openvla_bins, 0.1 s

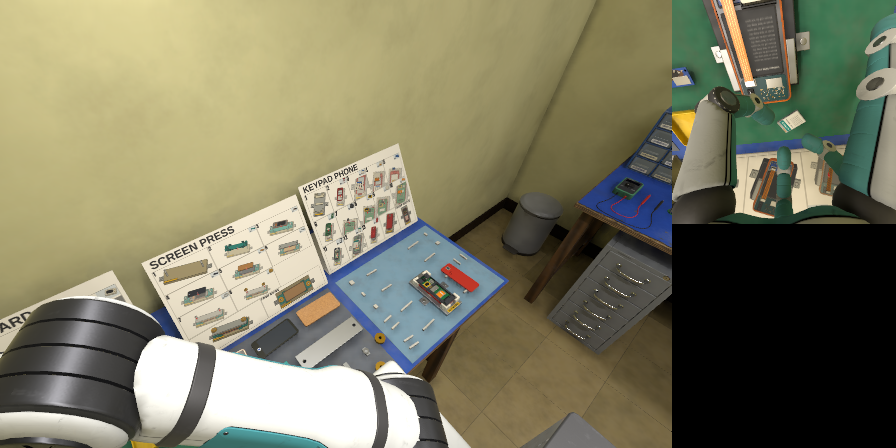R -526 489 573, 0 73 69, -92 -27 29, 44, tips 0 -30 133, 113 -36 129, 18 24 133, -17 24 132, -112 -37 129. Base. Camera 849, 0 -73 -69

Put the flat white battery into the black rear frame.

119 130 141 128 127 128 71 128 128 128 128 128 128 128 128 128 128 128 128 128 128 128 128 128 128
